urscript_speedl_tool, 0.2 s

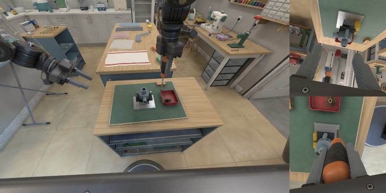R 92 252 381, 2 100 0, 41 -1 -91, 29. L -274 309 351, 75 66 3, -5 0 100, 52. Base. Head -2 50. Camera 568, 0 76 65, 100 0 0

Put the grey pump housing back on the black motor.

speedl(in_tool([-0.193, -0.144, 0.007, -0.01, 0.02, -0.13]), a=5) # right
rq_move(255) # right
speedl(in_tool([0.000, 0.000, 0.000, 0.00, 0.00, 0.00]), a=5) # left
rq_move(134) # left
set_base([0.000, 0.000, 0.00])
set_head([0.00, 0.00])
